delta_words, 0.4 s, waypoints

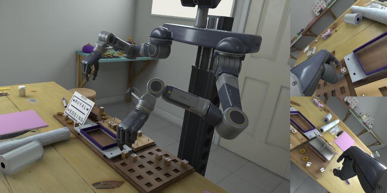R -252 346 1253, 0 100 0, -62 0 -79, 13, tips 15 27 124, 15 67 126, 7 43 74, -10 40 66, -22 39 60. L -23 460 794, 0 100 0, 67 0 74, 13, tips 15 -28 124, 15 -67 126, 6 -44 73, -10 -40 66, -21 -39 59. Base. Camera 530, 3 32 95, 99 -10 0

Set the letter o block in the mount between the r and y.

R right 0 close 1t500500500i500500500m500500500r500500500l500500500 L down 6 tipaway 0 close 1t500500500i500500500m500500501r500500500l500501501 B500500500
